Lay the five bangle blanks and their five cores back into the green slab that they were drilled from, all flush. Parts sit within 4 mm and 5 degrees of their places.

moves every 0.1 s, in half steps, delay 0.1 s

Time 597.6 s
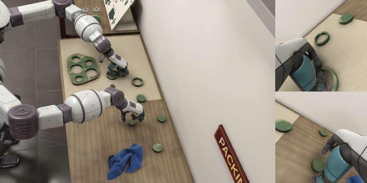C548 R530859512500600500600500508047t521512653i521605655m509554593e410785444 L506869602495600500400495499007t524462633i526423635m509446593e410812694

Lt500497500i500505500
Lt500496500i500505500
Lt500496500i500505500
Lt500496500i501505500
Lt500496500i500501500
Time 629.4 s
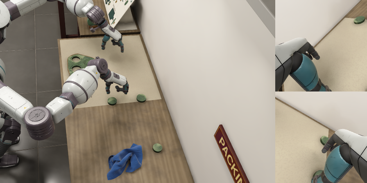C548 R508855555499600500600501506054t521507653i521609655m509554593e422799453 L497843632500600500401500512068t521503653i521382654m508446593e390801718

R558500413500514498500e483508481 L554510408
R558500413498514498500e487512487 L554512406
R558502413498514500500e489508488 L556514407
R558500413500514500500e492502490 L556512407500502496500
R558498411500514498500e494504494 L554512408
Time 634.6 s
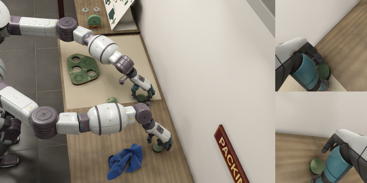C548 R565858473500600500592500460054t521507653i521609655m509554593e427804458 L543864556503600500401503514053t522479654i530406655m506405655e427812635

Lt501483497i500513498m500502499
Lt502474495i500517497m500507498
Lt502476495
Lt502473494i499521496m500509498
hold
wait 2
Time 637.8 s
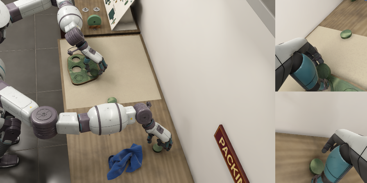C548 R565858473500600500592500460054t521507653i521609655m509554593e427804458 L467853594502600500401502517050t522478653i530408655m506407654e401800706

L410510548
L414512546502502502500
L424514539
L439516531
L459516522e473502525
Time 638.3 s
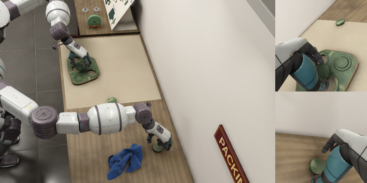C548 R565858473500600500592500460054t521507653i521609655m509554593e427804459 L445856606501600500402501518050t522478653i530408655m506407654e387802722

L475516513
hold
L498504502500500502500
L500500500
hold
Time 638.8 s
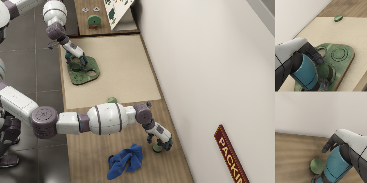C548 R565858473500600500592500460054t521507653i521609655m509554593e427804458 L440859608500600500402500518050t522478653i530408655m506407654e383803725

hold
L500502498
L502508496
L502510496
L502506496
L500504498
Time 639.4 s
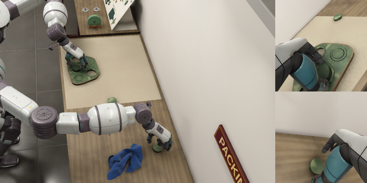C548 R565858473500600500592500460054t521507653i521609655m509554593e427804458 L440860607500600500402500518050t522478653i530408655m506407654e384804725

L500504500
L500504500
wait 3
L500500500t502485498i499511498m500504499
L500502500t500497500i500502500m500501500
Lt500501500i500499500m500499500
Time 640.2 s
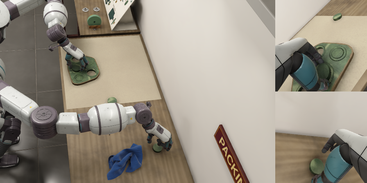C548 R565858473500600500592500460054t521507653i521609655m509554593e427804458 L440861607500600500402500518051t522479653i530408655m506407654e384805725

hold
Lt500501500i500499500m500499500
Lt500501500m500499500
L500498502t500504500i500496500m500496500
L500494500t500508500i500492500m500492500
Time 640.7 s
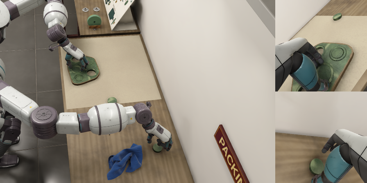C548 R565858473500600500592500460054t521507653i521609655m509554593e427804458 L440861607500600500402500518055t522480653i530405655m506405654e384805725

L508482492500502500500t500510500i500490500m500489500
L519474479500504500500t500510500i500489500m500488500
L536474460500506500500t500508500i500491500m500491500e533478469
L552478444500508500500
L567482431500508498500
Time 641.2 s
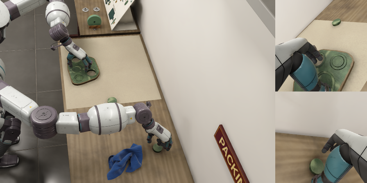C548 R565858473500600500592500460054t521507653i521609655m509554593e427804458 L446856601500600500402500522081t521493653i530391655m506391654e388801721

L575486423500508498500e563494427
L575492421498508498500e559494425
L575494421498506498500e555500426
L577498421498506498500e553504422
L579500421500508496500e549506422
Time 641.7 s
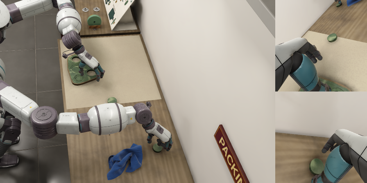C548 R565858473500600500592500460054t521507653i521609655m509554593e427804458 L466853580500600500404500529083t521494653i530390655m506390654e405800701

L579504419500508496500e547510418
L577506419498508496500e542510416
L577508421498508496500e538510414
L575512425498506498500e534514414
L563514433498506498500e527518427
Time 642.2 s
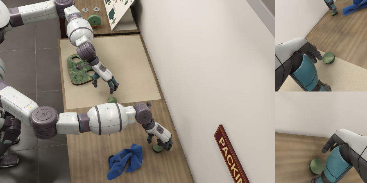C548 R565858473500600500592500460054t521507653i521609655m509554593e427804458 L488854558501600500407501536084t521494653i530390655m506390654e417801678

L552516446498506496500e519516441
L536516464500506496500
L523518479500504496500
L510512492
hold
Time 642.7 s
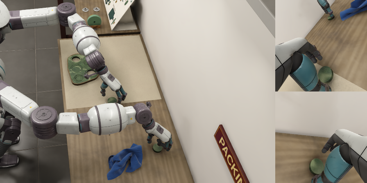C548 R565858473500600500592500460054t521507653i521609655m509554593e427804458 L499859547502600500409502540084t521494653i530390655m506390654e423805663

hold
L500500500
L500504500t500497500m500502500
L500518500t500494500i500504500m500505500
L500530502t500491500i500507500m500509500
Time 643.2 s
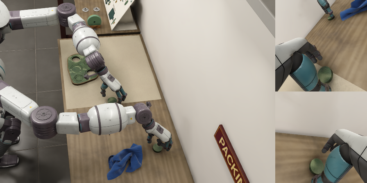C548 R565858473500600500592500460054t521507653i521609655m509554593e427804458 L499859547503600499408503540082t521493653i530390655m506390654e423806663

L500530500t500489500i500510500m500511500
L500520500t500489500i500510500m500511500
L500510500t500490500i500511500m500511500
L500502500t500491500i500511500m500511500
Lt500491500i500507500m500505500
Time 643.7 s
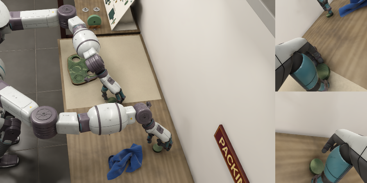C548 R565858473500600500592500460054t521507653i521609655m509554593e427804458 L499864547502600499408502540053t522480653i530405655m506406654e423809663

Lt500497500i500506500m500499500
Lt500496499i500504499m500501499
Lt501486497i499510497m500505498
Lt502476495i499516496m500509498
Lt502473494i499517496m500508498
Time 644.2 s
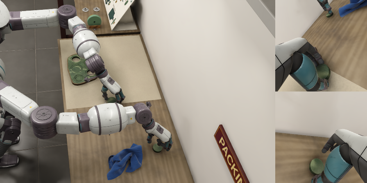C548 R565858473500600500592500460054t521507653i521609655m509554593e427804458 L499865547502600499408502540047t521477653i530410654m506410654e423809663

Lt502473494i500518496m500509498
Lt502473494
hold
L500500500
L500492502
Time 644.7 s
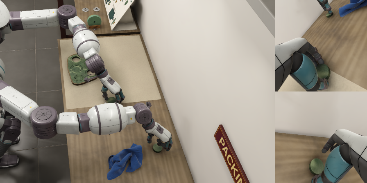C548 R565858473500600500592500460054t521507653i521609655m509554593e427804458 L499865547502600499408502540045t521476653i530411654m505411654e423809663

L498480506
L491466516e495478518
L479460529e489470532
L468460549500498502500e482472553
L459464568e475478571
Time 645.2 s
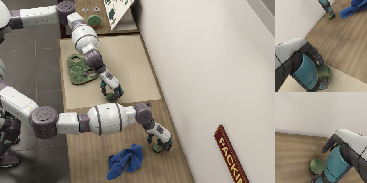C548 R565858473500600500592500460054t521507653i521609655m509554593e427804458 L495856554503600499408503540045t521476653i530411654m505411654e420804670

L451476580e469488581
L449482582500498502500e464490586
L449490582e461494582
L449496582e457498582
L449500582e453496580
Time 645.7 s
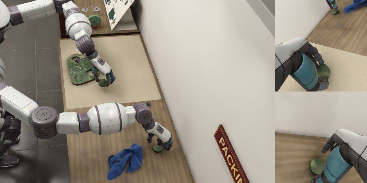C548 R565858473500600500592500460054t521507653i521609655m509554593e427804459 L482852573502600499408502538045t521476653i530411654m505411654e412802689

L449504582502498504500
L449508582
L449514578
L457518568500498502500e451508562
L466520556
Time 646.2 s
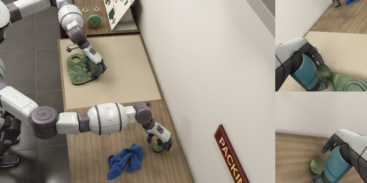C548 R565858473500600500592500460054t521507653i521609655m509554593e427804458 L468854595501600499407501537045t521476653i530411654m505411654e398803710

L479520535
L489518520502500502500
L494512508
hold
hold
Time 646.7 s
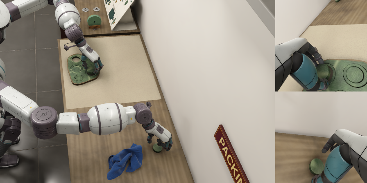C548 R565858473500600500592500460054t521507653i521609655m509554593e427804458 L464859602500600500407500537045t521476653i530411654m505411654e391806718

hold
L500502500
L500506496
L502510494
L502508496
L500506500t503473494m501509498
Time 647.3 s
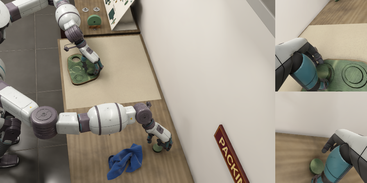C548 R565858473500600500592500460054t521507653i521609655m509554593e427804458 L464860601500600500407500537045t521476653i530411654m505411654e392806717

L500504500
L500504500
L500502500
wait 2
L500502500t502482497i499511498m500506499
Lt500496500i500503500m500501500
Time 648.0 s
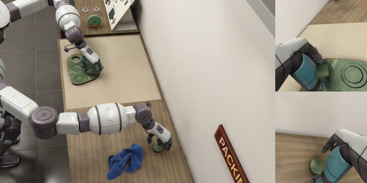C548 R565858473500600500592500460054t521507653i521609655m509554593e427804458 L464861601500600500407500537045t521476653i531411654m506411654e392807717

Lt500501500i500499500m500499500
hold
Lt500501500i500499500m500499500
Lt500501500
L500498500t500504500i500497500m500497500
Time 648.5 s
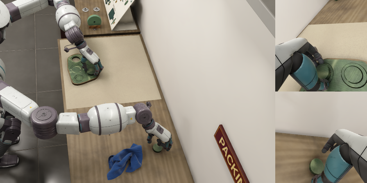C548 R565858473500600500592500460054t521507653i521609655m509554593e427804458 L464861601500600500407500537049t521478653i531408655m506409655e392807717

L500494502t500507500i500493500m500492500
L498482506500496500500t500506500i499493500
L499468514500494500500t500502500i499496500m500495500e490480508
L497460532500494500500m500499500e479470517
L496458552500492500500
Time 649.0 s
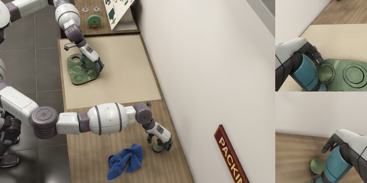C548 R565858473500600500592500460054t521507653i521609655m509554593e427804458 L464858603500600500406500535062t521484653i530401655m506401655e391805718

L495458572500490500500
L496464584500490500500
L496468590500490500500e440490547
L496474592500490502500e436488547
L496476592500490502500e436494545
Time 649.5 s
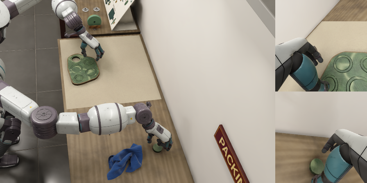C548 R565858473500600500592500460054t521507653i521609655m509554593e427804458 L462847622500600500403501526062t521483653i530401655m506401655e378801729

L494480592500490500500e436498541
L494482594502490500500
L496480592502492500500
L496488586500492502500
L495490574500490502500e451500524
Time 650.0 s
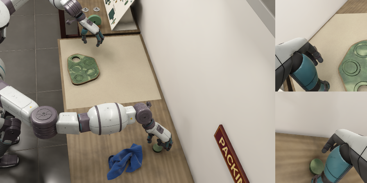C548 R565858473500600500592500460054t521507653i521609655m509554593e427804459 L460841648500600500402500518062t521483653i530401655m506401655e360801740

L497494558502492500500e461496518
L498494542502494500500
L499498522
L500500506500498500500
hold
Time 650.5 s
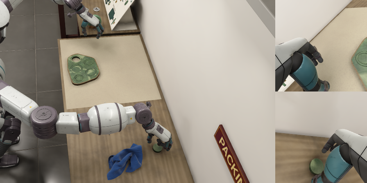C548 R565858473500600500592500460054t521507653i521609655m509554593e427804458 L459840662500600500401500511062t521483653i530401655m506401655e350801744

hold
R498522502t500502500i500499500 L500500500
R498542504t500505500i500495500
R498544502t500508494i500492494
R500532502t501511486i501490488
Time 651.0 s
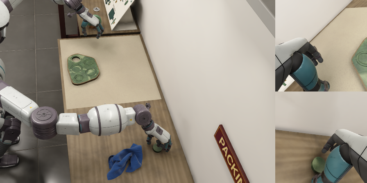C548 R565863474500600500592500460052t522509653i522607655m509554593e427805458 L459840662500600500401500511062t521483653i530401655m506401655e350801744

R500524500t502512485i502490484
Rt502508489i503491486
Rt502506492i503491492
Rt501508495i501496496
Rt500506496i500498499
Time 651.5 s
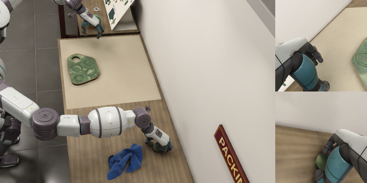C548 R565867474500600500592500460030t524522637i525591636m509554593e427807458 L460840662500600500401500511062t521483653i530401655m506401655e350801744

Rt500501501i500497499
Ri501495499m500500498
Rm500500497
Rt500502500m500500497
Rt500505497i500494499m500500497
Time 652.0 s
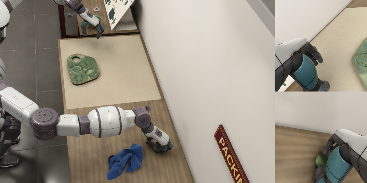C548 R565867474500600500592500460026t524525635i525588635m509555591e427807458 L459840662500600500401500511062t521483653i530401655m506401655e350801744

hold
R500500500t501506497i501493498m500500498
R496492504500496500500i501492498m500500498
R490482510500492500500t500507497m500500497e493502488
R479474525502488500500i501491497m500500497
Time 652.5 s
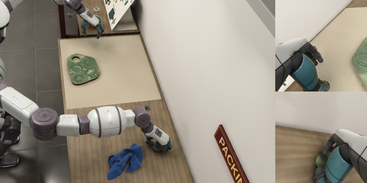C548 R564866474500600500592500461026t525525634i525588636m509555587e427806458 L459840662500600500401500511062t521483653i530401655m506401655e350801744

R466472544502486500500i502490496m500500497
R451470562500484500500t500508497i502489496
R439474579500480500500m500500498
R434480585500480502500t500509497i502488495m500500498
R432486587502480502500t500510497m500501497e473496473
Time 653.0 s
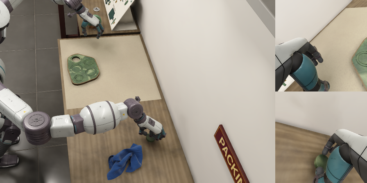C548 R552859490501600499597499476026t525525634i525589636m509555583e418803448 L459840662500600500401500511062t521483653i530401655m506401655e350802744

R432488587502480502500e477500477
R432490587502480502500t500511497i502486495m500501498e479498481
R432492589502478502500e483500485
R432492589502478502500e487498489
R430494589500480504500i502487495m500500498e494498494
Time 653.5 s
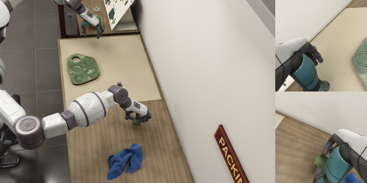C548 R535856511501600500600498493027t525525635i525588636m509556580e414803443 L459840662500600500401500511062t521483653i530401655m506401655e350801744

R432494587500480504500e498500498
R432496589502480502500t500511496i502488495
R432496589502480502500
R430496587502480502500t499510496
R432496589500480502500e509496512
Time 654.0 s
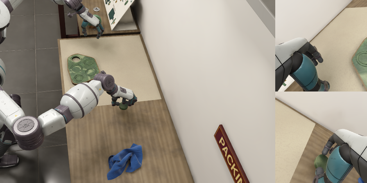C548 R515855535501600500599499512027t525525635i525588636m509556578e413802443 L459840662500600500401500511062t521483653i530401655m506401655e351802744

R432500589500480502500e515498513
R432502589502480502500e519496519
R432500587502480502500e519494519
R432500587500478502500e523492523
R432500587500478502500e527490531
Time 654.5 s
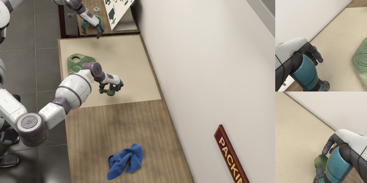C548 R496855558501600500595499531026t524525635i525588636m509556578e417801447 L459840662500600500401500511062t521483653i530401655m506401655e351802744

R432502587500480502500e527492531
R432502587502480502500e532494539
R432502587502480502500e534494543
R432502587502480500500e534490545
R434502587500480500500e536490548
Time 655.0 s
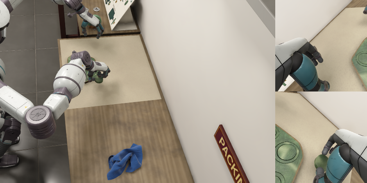C548 R476855582500600500587500549026t524525635i525588636m509556578e425799456 L459840662500600500401500511062t521483653i530401655m506401655e351802744

R432504587500480502500e541494558
R432506587502480502500e539494560 Le502508500
R432508587502480500500e539494562 Le498498500
R432504587500480500500e539492568
R432508585500480500500e539498574
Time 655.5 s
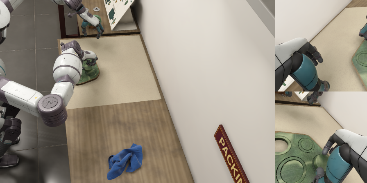C548 R458857606501600500577500564026t524525635i525588636m509556578e435796472 L460840662500600500401500511062t521483653i530401655m506401655e351802744

R436510585502480500500e535498575 Le498500500
R443512575502482502500e529502567
R453508560502484502500e522502553
R466518538500486502500
R481512525500488500500
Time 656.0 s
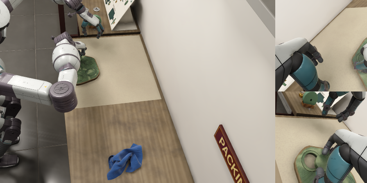C548 R439860628500600500563500578026t524525635i526588636m509556578e445796494 L459840662500600500401500511062t521483653i530401655m506401655e351802744

R493506512
hold
hold
hold
R500500500
